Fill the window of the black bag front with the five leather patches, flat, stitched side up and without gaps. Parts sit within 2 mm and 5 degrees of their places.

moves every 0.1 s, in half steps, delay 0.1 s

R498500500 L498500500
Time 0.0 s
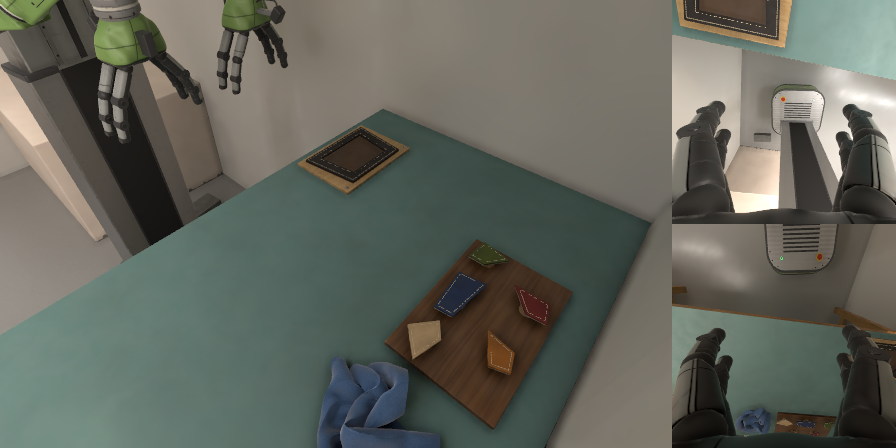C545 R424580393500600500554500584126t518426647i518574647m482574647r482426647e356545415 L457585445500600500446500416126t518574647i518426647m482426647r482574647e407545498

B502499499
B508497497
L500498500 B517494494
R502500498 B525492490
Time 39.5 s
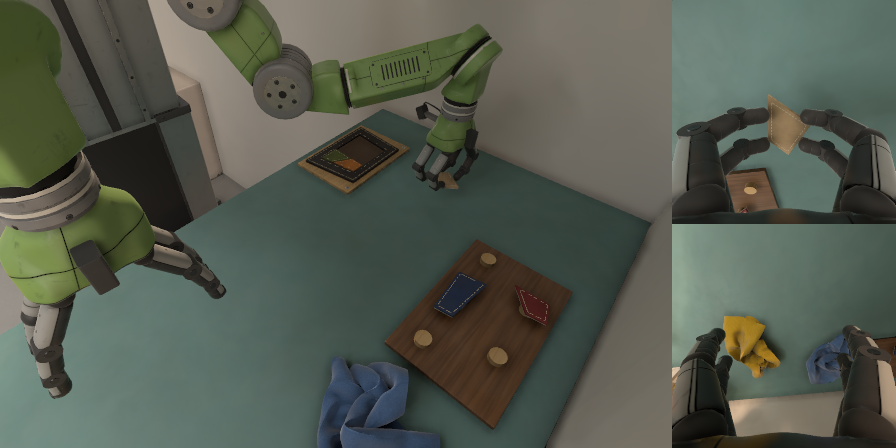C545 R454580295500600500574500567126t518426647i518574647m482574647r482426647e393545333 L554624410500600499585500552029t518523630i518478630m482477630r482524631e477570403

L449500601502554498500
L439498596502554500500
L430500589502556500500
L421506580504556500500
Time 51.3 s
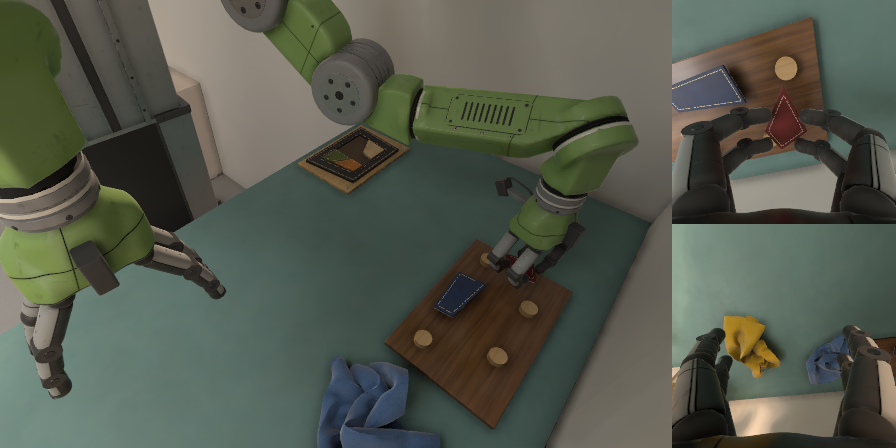C545 R454580295500600500574500567126t518426647i518574647m482574647r482426647e393545334 L575623351502600498579500562026t518522630i518480631m482481630r482520631e503563384

L466500605498432500500
L464502605498432502500
L462500603498434502500
L460500603498434500500
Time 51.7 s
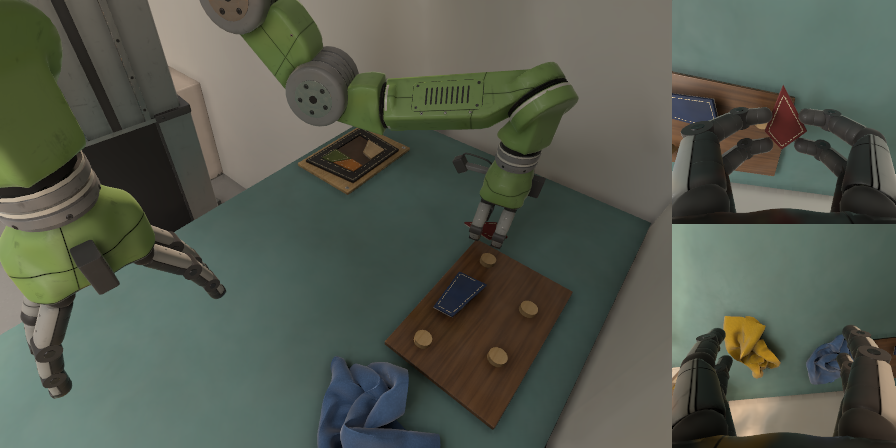C545 R454580295500600500574500567126t518426647i518574647m482574647r482426647e393545334 L568623372503600497542502591026t518522630i518480631m482481630r482520631e492569394

L456500604496434500500
L452500602496434502500
L449500599496434502500
L447502597496432502500
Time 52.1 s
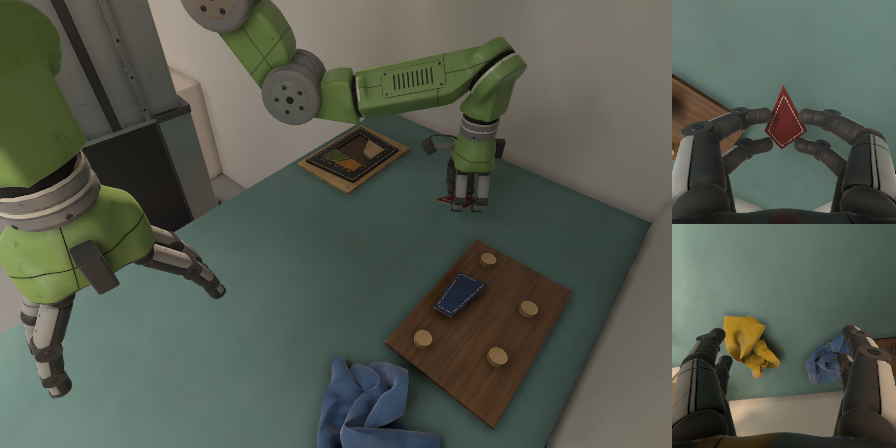C545 R454580295500600500574500567126t518426647i518574647m482574647r482426647e393545334 L559623392505600495497505600026t518522630i518480631m482481630r482520631e480572401

L445502597496432502500
L443500595496434502500
L440500594496434502500
L436502592494434503500
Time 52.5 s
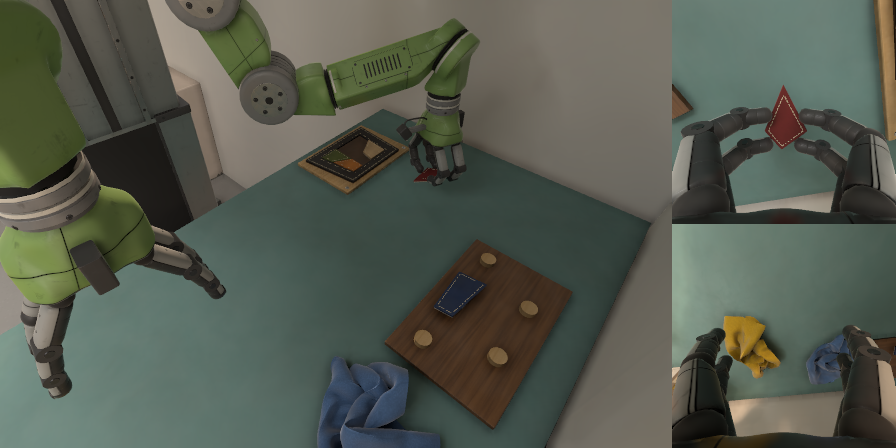C545 R454580295500600500574500567126t518426647i518574647m482574647r482426647e393545333 L548623412506600494452509587026t518522630i518480631m482481630r482520631e469574403

L434502590494434503500
L432500589495434505500
L430500587495434505500
L429502585495434505500
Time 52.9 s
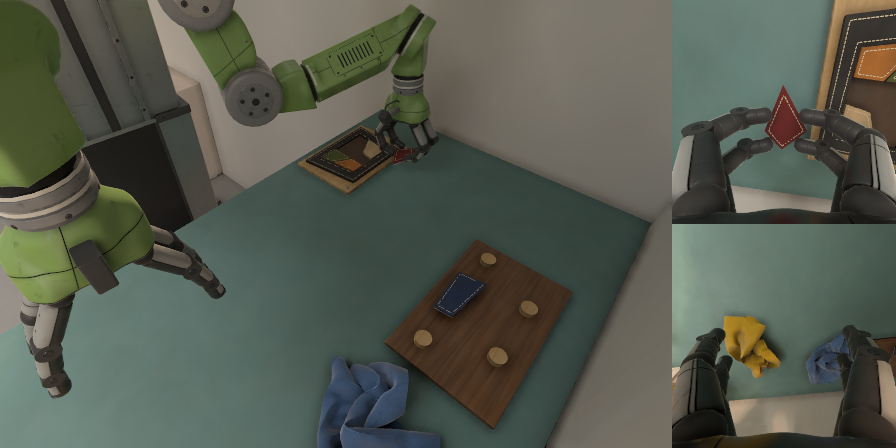C545 R454580295500600500574500567126t518426647i518574647m482574647r482426647e393545333 L535623430508599492418511556026t518522630i518480631m482481630r482520631e462574401

L427510583495434505500
L427516583495434505500
L432524574495440505500
L443528563496450504500
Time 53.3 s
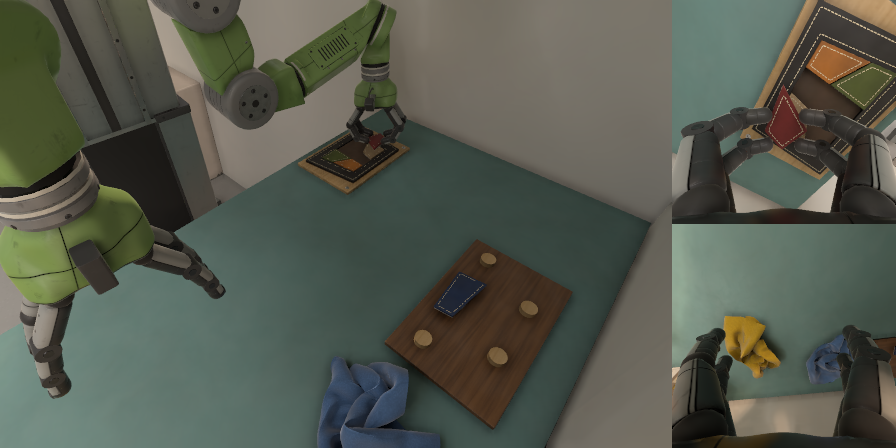C545 R454580295500600500574500567126t518426647i518574647m482574647r482426647e393545333 L521626446510599490402511514026t518522630i518480631m482481630r482520631e460574398

L459526545496464504500
L471516532498476504500
L484508516500486502500
L493504507
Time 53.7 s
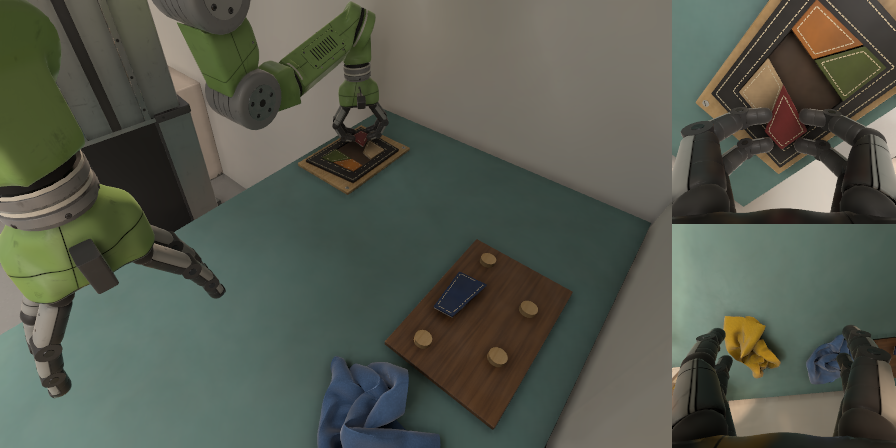C545 R454580295500600500574500567126t518426647i518574647m482574647r482426647e393545334 L515630453510599490401509494026t518522630i518480631m482481630r482520631e461575399

hold
hold
hold
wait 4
L500504496507498509500t500497499i500508496
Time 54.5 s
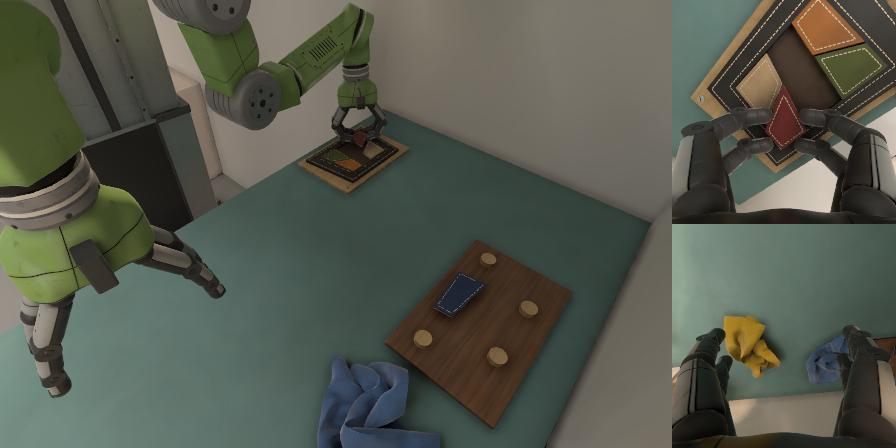C545 R454580295500600500574500567126t518426647i518574647m482574647r482426647e393545334 L515630453510599491401509494026t518522630i518480631m482481630r482520631e461575398

L499506494514498514500
L500506496511498511500
L498504498
L498506500
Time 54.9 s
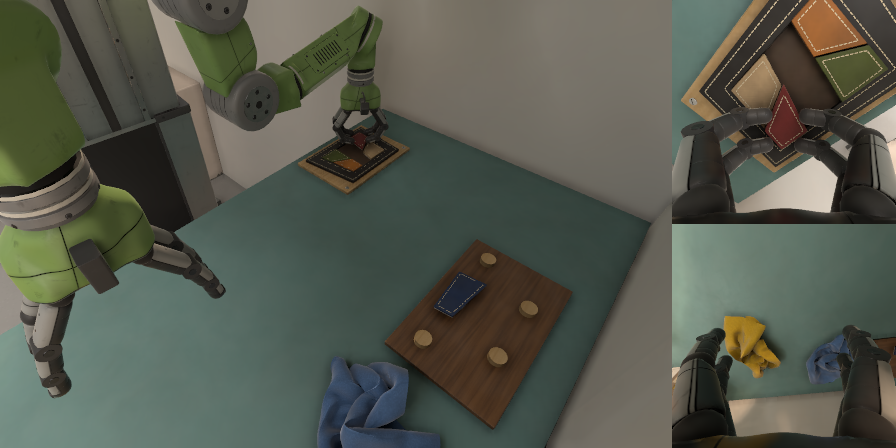C545 R454580295500600500574500567126t518426647i518574647m482574647r482426647e393545334 L515631453503600497400503493026t518522631i518480630m482481630r482520631e460575398

L498506500
L498506500
L498504500
L498502502
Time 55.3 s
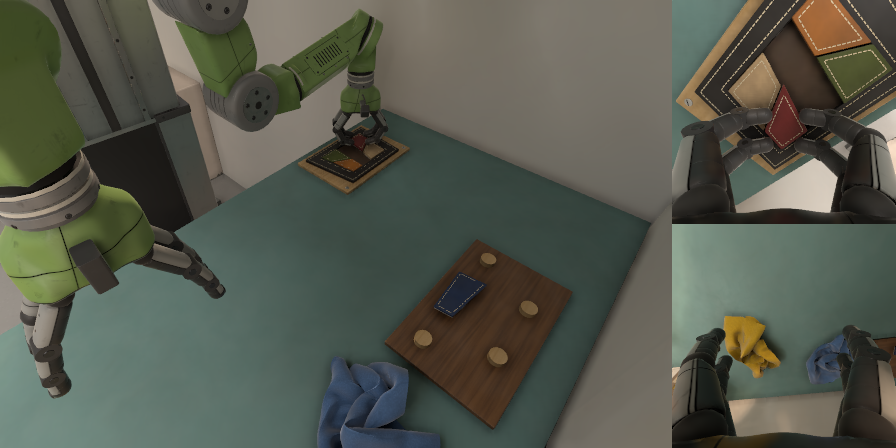C545 R454580295500600500574500567126t518426647i518574647m482574647r482426647e393545334 L514633453503600497400503493026t518522631i518480630m482481630r482520631e460575398

L501500506
L503500506
L503500508
hold
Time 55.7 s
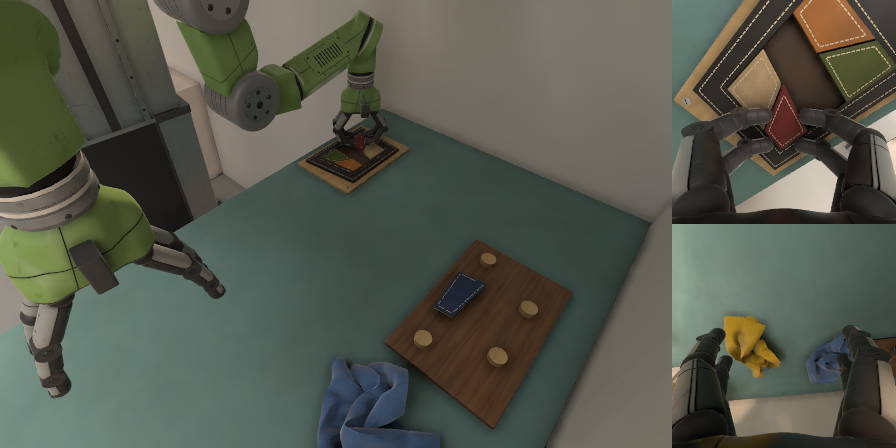C545 R454580295500600500574500567126t518426647i518574647m482574647r482426647e393545334 L515633453503600497400503493026t518522631i518480630m482481630r482520631e461575399

L498500502
L498500500
hold
hold
Lt500498500i500504498m500503499r500496499
